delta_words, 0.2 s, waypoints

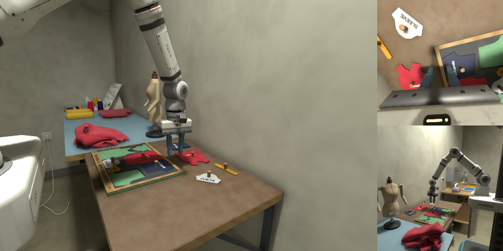R -44 263 662, 0 100 1, -91 0 -41, 32. Base. Camera 336, 1 24 97, 100 -2 0

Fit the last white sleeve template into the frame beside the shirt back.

R right 61 down 2 near 32 ccw 1 B500500500
